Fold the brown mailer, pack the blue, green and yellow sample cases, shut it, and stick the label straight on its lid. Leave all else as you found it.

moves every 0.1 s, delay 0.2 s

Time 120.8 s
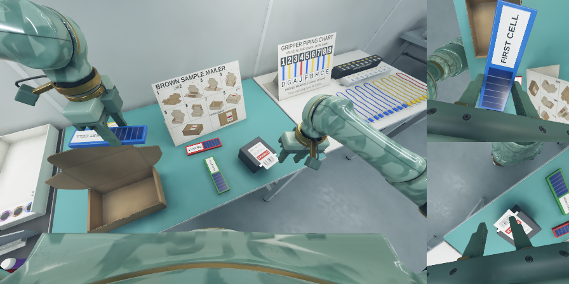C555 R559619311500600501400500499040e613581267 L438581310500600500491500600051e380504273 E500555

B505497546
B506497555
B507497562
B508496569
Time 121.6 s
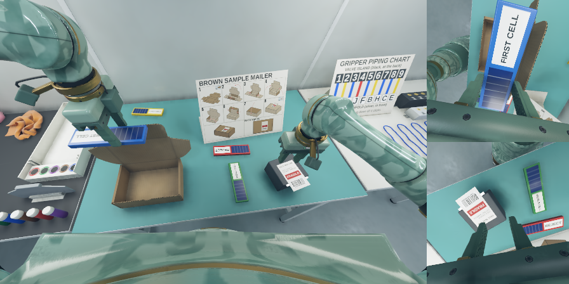C555 R559619311500600500400500499040e612581269 L438581310500600500491500600051e379504271 E500555

B509496582
B509496581
B509496578
B508496573
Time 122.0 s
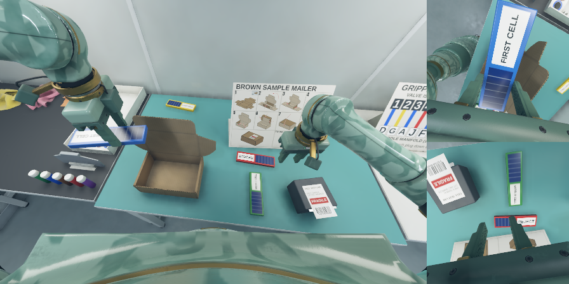C555 R559619311500600500400500499040e612581270 L438581310500600500491500600051e379504271 E500555

B507496568
B507496562
B506497554
B505498544
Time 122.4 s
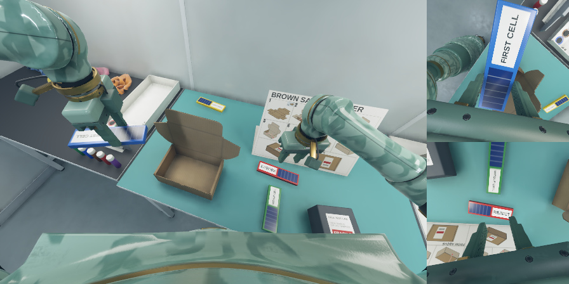C555 R559619311500600500400500499040e613581268 L438581310500600500491500600051e379504272 E500555

B504498535
B503498526
B501499514
hold
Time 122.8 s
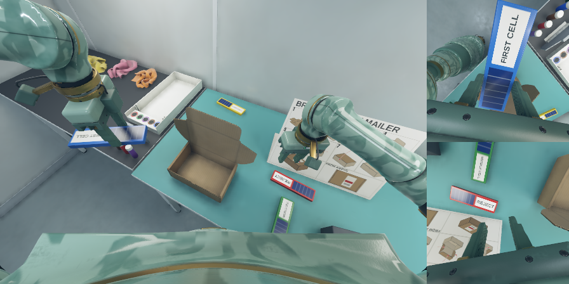C555 R559619311500600500400500499040e613581266 L438581310500600500491500600051e380504273 E500555

hold
hold
hold
hold
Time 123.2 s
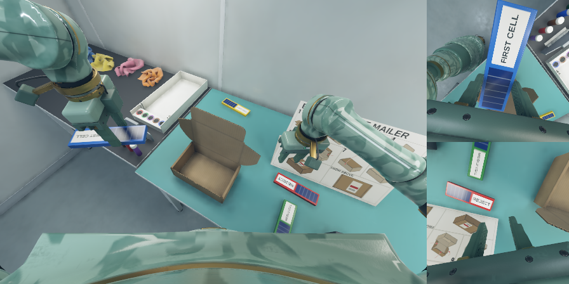C555 R559619311500600501400500499040e613581266 L438581310500600500491500600051e380504274 E500555

L497499500500499500500
L490499501500498500500
L482499502500496500500
L474499502500493500500e487504483
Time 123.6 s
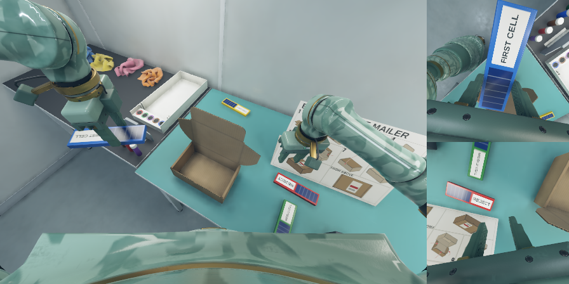C555 R559619311500600501400500499040e613581266 L435581311500600500489500599051e379505273 E500555

L466499502500491500500e484504477
L460500500500489501500e482507473
L456503497500488501500e481511470
L454506494500488501500e480516467
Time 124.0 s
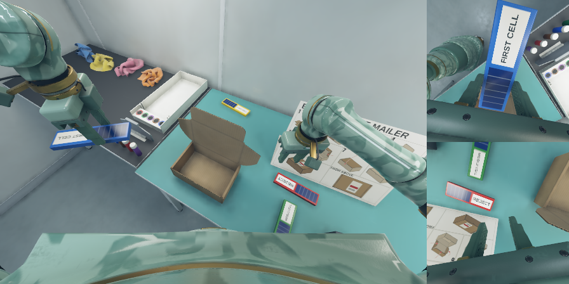C555 R559619311500600501400500499040e613581265 L421582311500600500475500597051e372508264 E500555

L455511490500488501500e481520466
L459517486500488501500e483526468
L465523484500489501500e485531470
L474530482500491501500e488535474
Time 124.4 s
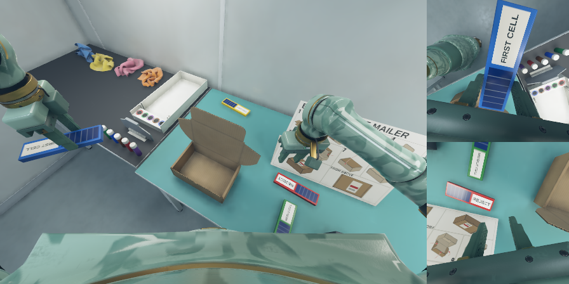C555 R559619311500600500400500499040e614581266 L405586307501600500461500592051e364517249 E500555

L487540482499494501500e490543481
L496534485499496501500e494545487
Re500500500 L500520491e498545490
L506512497500501500500
